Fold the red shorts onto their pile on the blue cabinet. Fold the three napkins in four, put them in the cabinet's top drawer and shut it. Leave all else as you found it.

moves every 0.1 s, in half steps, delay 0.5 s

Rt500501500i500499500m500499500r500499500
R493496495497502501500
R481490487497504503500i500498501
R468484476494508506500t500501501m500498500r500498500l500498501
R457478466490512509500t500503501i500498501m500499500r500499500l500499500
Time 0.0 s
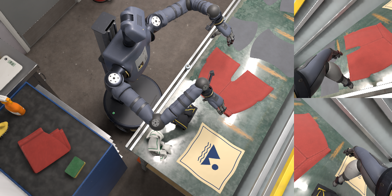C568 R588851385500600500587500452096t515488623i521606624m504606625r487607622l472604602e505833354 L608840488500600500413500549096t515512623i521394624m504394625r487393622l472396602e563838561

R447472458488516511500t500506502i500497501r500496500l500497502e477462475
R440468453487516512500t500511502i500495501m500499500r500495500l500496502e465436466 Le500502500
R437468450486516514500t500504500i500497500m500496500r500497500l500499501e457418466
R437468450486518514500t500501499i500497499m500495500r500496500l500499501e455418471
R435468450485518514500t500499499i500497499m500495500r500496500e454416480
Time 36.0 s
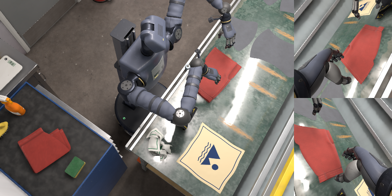C568 R585852429499600500600501502073t515503624i521591625m504591625r488591622l473591608e534803351 L616852495499600501456499590073t515497624i521409625m504409625r487409622l473411609e546772554

R498464499e500464500 L498466499e502462501
R498462499e500462500 L498462499e501462503
R500460500e500460500 L500460500e502460501
R500468500e502464501 L500468500e504462501
R500484500e502476501 L500484500e506474502
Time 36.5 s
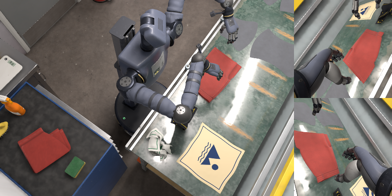C568 R585840429499600501600501502073t515503624i521591625m504591625r488591622l473591608e534792351 L616840495499600501456499590073t515497624i521409625m504409625r487409622l473411609e546760554

hold
hold
hold
hold
hold
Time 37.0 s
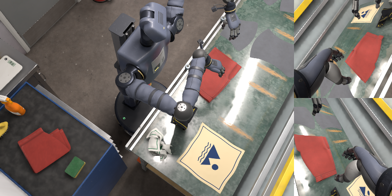C568 R585830429500600501600500502073t515503624i521591625m504591625r488591622l473591608e534781351 L616831495499600501456499590073t515497624i521409625m504409625r487409622l473411609e546750554

hold
L501498498498502499500
L502500494497504497500
L503502492498506495500e502502501
L504502489496508494500e504502499
L505502485494508494500e507508505
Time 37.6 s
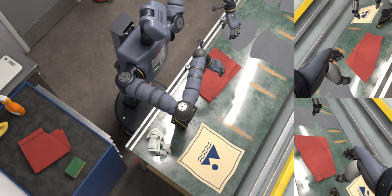C568 R585829429499600501600501502073t515503624i521591625m504591625r488591622l473591608e534780351 L616830495499600501456499590073t515497624i521409625m504409625r487409622l473411609e546748554

L506502483491510490500e508512507
L507504481489514488500e508514507
L509504480490514486500e510516508
L512504479489514483500e511520510
L513504475490514481500e513520511
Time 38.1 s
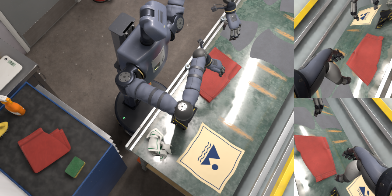C568 R585829429499600501600501502073t515503624i521591625m504591625r488591622l473591608e534781351 L617830493503600498461503592073t515497624i521409625m504409625r487409622l473411609e547749554

L516504474488514479500e514522509
L518504474489514477500e516526510
L519506475490514475500e516528510
L519506475490514475500e518528510
L522508474490512473500e520530509
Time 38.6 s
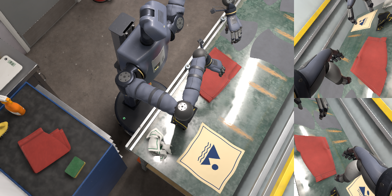C568 R585829429499600501600500502073t515503624i521591625m504591625r488591622l473591608e534780351 L620831487515598487474517595073t515497624i521409625m504409625r487409622l473411609e550753557

L524508474492510469500e520532509
L525510477494508468500e518534509
L525512477496508469500e521536507
L524516479500506470500e521536505
L524518481502504471500e522536504
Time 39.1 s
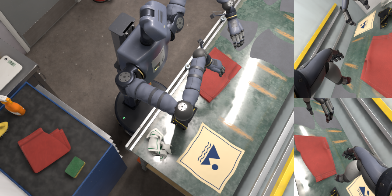C568 R585829429500600501600500502073t515503624i521591625m504591625r488591622l473591608e534780351 L626832480533591474491530595073t515497624i521409625m504409625r487409622l473411609e554760559

L522522480504504470500e521540505
L519526481508504471500e525540500
L517528481509506474500e526540499
L515532482513506475500e524538498
L510534482515506476500e522538497
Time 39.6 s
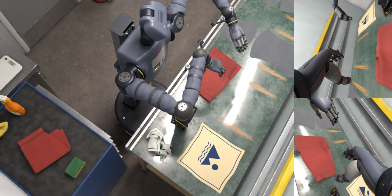C568 R585829429499600501600500502073t515503624i521591625m504591625r488591622l473591608e534781351 L633835474553579469506534594073t515497624i521409625m504409625r487409622l473411609e560769561

L505538480518508479500e523538495
L503542480519508481500
L500544481521508484500
L495544479524512487500e526534488
L486546478525514490500e522536491
